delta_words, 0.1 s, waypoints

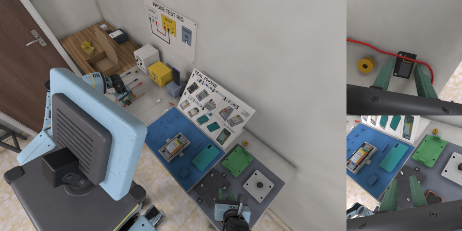R 171 736 90, 6 71 70, 100 0 -9, 22. L -385 934 719, 2 100 2, -69 3 -72, 40. Base. Camera 945, -5 85 53, 100 5 0

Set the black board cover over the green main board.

R away 1 tipaway 0 L right 1 down 2 tipnear 1 tipleft 1 B500500500
